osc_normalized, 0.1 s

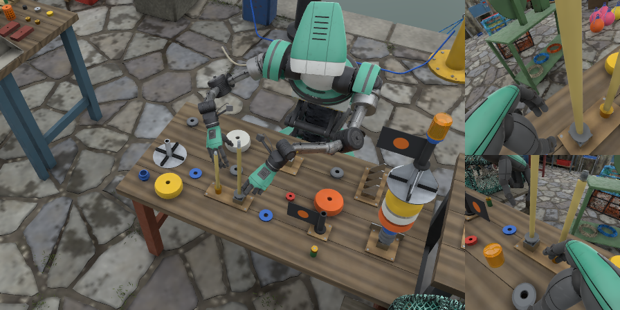R 616 -222 121, -13 48 -87, 97 26 0, 96, tips 15 -12 123, 21 106 124, 4 106 125, -13 107 122, -28 104 102. L 762 -54 165, -8 -31 -95, -97 25 0, 42, tips 15 -18 125, 24 -75 126, 7 -75 125, -10 -40 66, -21 -39 60. Base. Camera 1692 352 1523, -58 -30 -76, -44 90 -2

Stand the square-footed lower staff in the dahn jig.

[0.000, 0.000, 0.000, 0.000, 0.000, 0.000, -1.00, 0.000, 0.000, 0.000, 0.000, 0.000, 0.000, 0.000, 0.000, 0.000, 0.000, 0.000, 0.000, 0.000, 0.000, 0.000, -0.028, -0.051, -0.026, 0.000, 0.000, 0.000, 0.13, 0.000, 0.000, 0.000, 0.000, 0.000, 0.000, 0.000, 0.000, 0.000, 0.000, 0.000, 0.000, 0.000, 0.000, 0.000, 0.000, 0.000, 0.000]
